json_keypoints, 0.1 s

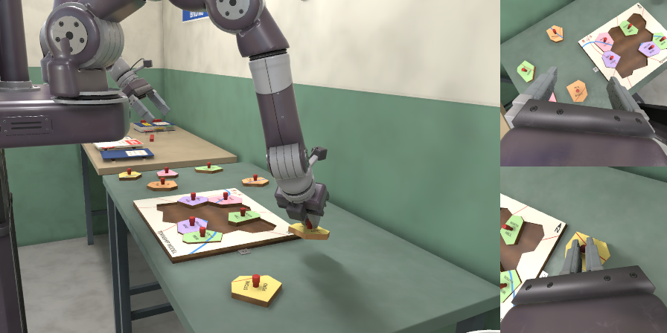R 483 -300 96, 55 40 -73, 58 -82 -1, 13. L 319 318 253, 55 -40 -73, -69 -71 -13, 94. Base. Camera -36 -1005 431, 45 86 -25, 89 -46 2
{"right": {"points": [416.5, -348.8, 183.1, 473.1, -286.8, 95.8, 492.4, -314.2, 95.3]}, "left": {"points": [252.5, 365.5, 340.6, 279.8, 277.2, 245.2, 358.1, 358.7, 260.2]}, "base": [0.0, 0.0, 0.000]}

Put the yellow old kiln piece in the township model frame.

{"right": {"points": [417.1, -311.3, 196.3, 475.8, -267.8, 100.6, 485.2, -285.7, 100.3]}, "left": {"points": [252.5, 366.0, 340.3, 279.9, 277.5, 245.0, 358.2, 359.0, 260.2]}, "base": [-0.2, -0.1, 0.000]}
